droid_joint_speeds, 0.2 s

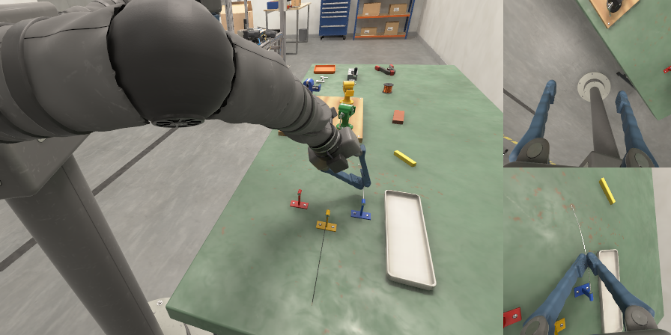R joints 98 14 -126 80 -133 47 3, 730 -40 44, 62 12 -77, 77 -29 57, 0. L joints 121 68 -98 119 -115 128 -157, 407 330 281, 0 0 -100, 28 -96 0, 124. Camera 446 -538 449, 4 83 -55, 99 -9 -7

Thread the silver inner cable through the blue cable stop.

[0.05, 0.20, -0.03, 0.24, -0.15, 0.01, 0.09, 1.00, 0.00, 0.00, 0.00, 0.00, 0.00, 0.00, 0.00, 0.00]
